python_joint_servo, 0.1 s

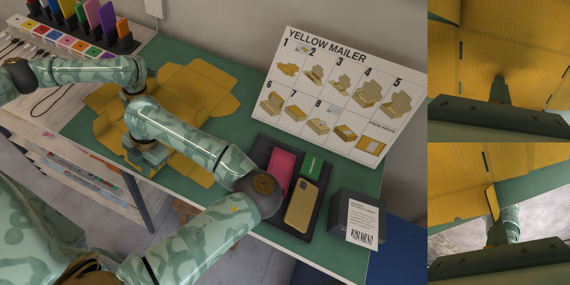R joints 100 25 -89 116 131 -110 130, 393 -60 58, -17 1 -99, -7 -100 1, 0. L joints 84 21 -73 90 112 -117 98, 544 70 15, 0 -8 -100, -9 -99 8, 0. Torso joints 205. Base. Camera 171 -353 747, 49 23 -84, 51 -85 7
right.servo_j([1.741, 0.445, -1.551, 2.020, 2.294, -1.925, 2.274])
right.gripper.move(0.000)
left.servo_j([1.469, 0.374, -1.269, 1.563, 1.950, -2.037, 1.705])
left.gripper.move(0.000)
torso.move(0.205)
base.move(0.000, 0.000, 0.000)

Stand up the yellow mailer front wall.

right.servo_j([1.758, 0.442, -1.527, 1.963, 2.337, -1.968, 2.245])
left.servo_j([1.445, 0.368, -1.270, 1.547, 1.923, -2.022, 1.684])
